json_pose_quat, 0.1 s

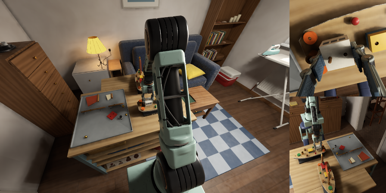R 511 -60 944, 1 0 -100, -1 -100 0, 55. Base. Head -16 45. Camera -2 113 1533, 68 -19 -71, -27 -96 0
{"arm": {"position": [0.511, -0.060, 0.944], "rotation": [0.001, 1.000, -0.007, 0.006], "gripper": 0.055}, "base": [0.000, 0.000, 0.000], "head": [-0.277, 0.785]}

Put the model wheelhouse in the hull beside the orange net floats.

{"arm": {"position": [0.511, -0.060, 0.939], "gripper": 0.045}}
